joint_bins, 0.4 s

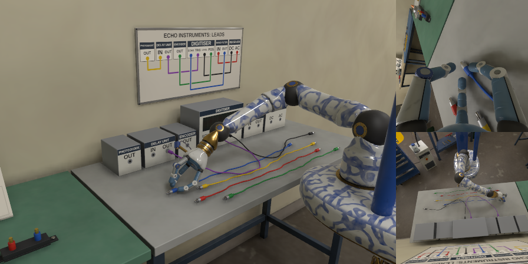R joints 17 81 66 95 -31 18 120, 500 416 891, -2 82 -58, 3 -58 -82, 30, tips 0 -22 146, 20 12 146, -20 12 146. Torso joints 568. Base. Camera -330 1025 1435, 72 -61 -33, -64 -77 2

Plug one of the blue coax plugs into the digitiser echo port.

127 131 126 126 128 127 126 53 128 128 128 128 128 128 128 128 128 128 128 128 128
